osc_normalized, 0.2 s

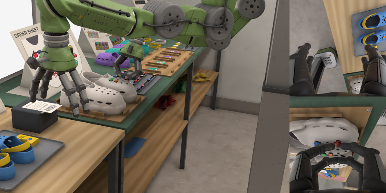R 480 -36 87, 16 39 -91, -99 4 -16, 10, tips 18 -13 131, 18 13 131, -18 7 128, -18 -6 128. L 414 594 227, 0 0 -100, 97 -26 0, 126, tips 18 74 147, 18 -74 147, -18 -74 147, -18 74 147. Base. Camera -87 1448 626, 28 -89 -36, -95 -32 4

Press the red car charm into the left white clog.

[-0.009, 0.002, -0.050, 0.000, 0.000, 0.000, 1.00, 0.000, 0.000, 0.000, 0.000, 0.000, 0.000, 0.000, 0.000, 0.000, 0.000, 0.000, 0.000, -0.002, 0.000, 0.001, 0.000, 0.000, 0.000, -1.00, 0.000, 0.000, 0.000, 0.000, 0.000, 0.000, 0.000, 0.000, 0.000, 0.000, 0.000, 0.000, 0.000, 0.000, 0.000]
